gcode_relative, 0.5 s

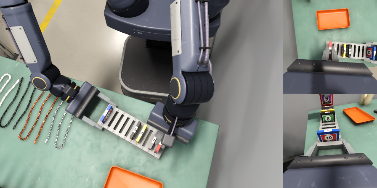R 537 -147 819, 33 83 -45, 93 -37 0, 77. L 611 40 910, 40 -16 -90, -37 -93 0, 7. Camera 686 -2 1501, -33 -5 -94, -13 99 -1

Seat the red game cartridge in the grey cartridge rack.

T1 G91 G1 X0.0 Y0.0 Z0.0 A0.0 B0.0 C0.0 S67.1
T2 G91 G1 X-20.2 Y-47.9 Z37.1 A-2.9 B-0.3 C0.0 S0.0
